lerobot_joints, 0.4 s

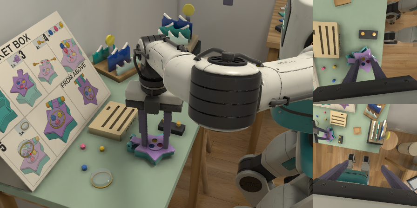R joints 140 29 -92 107 -42 98 -99, 292 -86 325, 0 0 -100, 0 -100 0, 128. L joints 114 55 -122 117 97 -74 -25, 401 255 42, 0 0 -100, -99 -14 0, 44. Torso joints 288. Base. Camera 196 850 630, 26 -76 -60, -95 -32 -1
{"right_j1.pos": 139.7, "right_j2.pos": 29.4, "right_j3.pos": -91.8, "right_j4.pos": 107.1, "right_j5.pos": -41.6, "right_j6.pos": 98.1, "right_j7.pos": -99.2, "right_grip.pos": 100, "left_j1.pos": 114.3, "left_j2.pos": 55.2, "left_j3.pos": -121.7, "left_j4.pos": 117.2, "left_j5.pos": 97.1, "left_j6.pos": -74.1, "left_j7.pos": -24.8, "left_grip.pos": 34, "t1.pos": 288.3, "forward.pos": 0.0, "left.pos": 0.0, "turn_left.pos": 0.0}

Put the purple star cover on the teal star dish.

{"right_j1.pos": 139.7, "right_j2.pos": 29.4, "right_j3.pos": -91.8, "right_j4.pos": 107.1, "right_j5.pos": -41.6, "right_j6.pos": 98.1, "right_j7.pos": -99.2, "right_grip.pos": 100, "left_j1.pos": 113.4, "left_j2.pos": 53.1, "left_j3.pos": -121.2, "left_j4.pos": 115.8, "left_j5.pos": 97.4, "left_j6.pos": -73.7, "left_j7.pos": -18.4, "left_grip.pos": 32, "t1.pos": 288.3, "forward.pos": -0.2, "left.pos": 0.0, "turn_left.pos": 0.0}
